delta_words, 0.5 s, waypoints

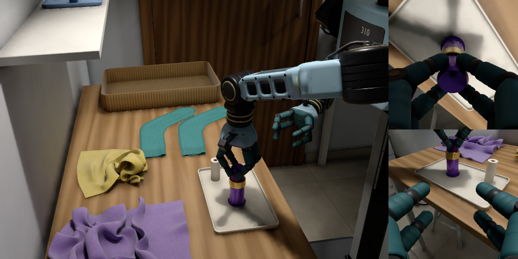R 250 589 1022, -64 21 -74, -75 0 66, 49, tips 19 -33 131, 19 32 131, -19 33 131, -19 -33 131. L 93 580 842, 0 100 0, -85 0 53, 7, tips 19 11 130, 19 -12 130, -19 -12 130, -19 12 130. Base. Camera 1466, -1 48 88, 100 3 0

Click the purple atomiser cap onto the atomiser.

R left 2 down 1 tipaway 0 open 1t500499500i500500500m500500500r500499500 L up 7 tipaway 0 close 7t500494498i500510496m501511496r501491497 B500500500
